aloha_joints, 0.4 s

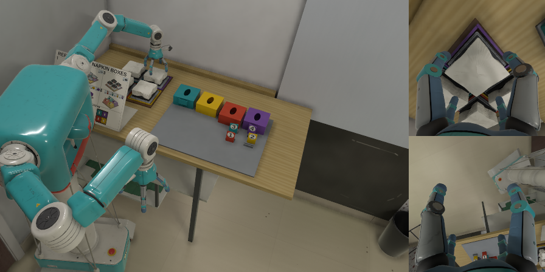R joints 89 69 -60 108 -72 103 143, 417 -260 1136, 0 0 -100, -15 99 0, 126, tips 0 -73 124, 73 0 123, 0 73 123, -72 0 123. L joints 45 101 -79 65 -60 65 -47, 303 747 921, 0 0 -100, 96 -27 0, 115, tips 0 65 123, 65 0 124, 0 -64 124, -65 0 124. Torso joints 466. Base. Camera 554 -893 2023, 3 71 -70, 99 5 9
[0.793, 1.767, -1.377, 1.128, -1.054, 1.136, -0.829, 0.92, 0.000, 0.065, 0.123, 0.065, 0.000, 0.124, 0.000, -0.064, 0.124, -0.065, 0.000, 0.124, 1.561, 1.202, -1.048, 1.883, -1.261, 1.793, 2.495, 1.00, 0.000, -0.073, 0.124, 0.073, 0.000, 0.123, 0.000, 0.073, 0.123, -0.072, 0.000, 0.123, 0.466, 0.000, 0.000, 0.000]

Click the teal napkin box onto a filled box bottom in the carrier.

[0.802, 1.759, -1.373, 1.140, -1.072, 1.137, -0.802, 0.97, 0.000, 0.070, 0.123, 0.070, 0.000, 0.124, 0.000, -0.069, 0.124, -0.070, 0.000, 0.124, 1.561, 1.202, -1.049, 1.883, -1.261, 1.793, 2.494, 1.00, 0.000, -0.072, 0.124, 0.072, 0.000, 0.123, 0.000, 0.072, 0.124, -0.072, 0.000, 0.123, 0.466, 0.000, 0.000, 0.000]
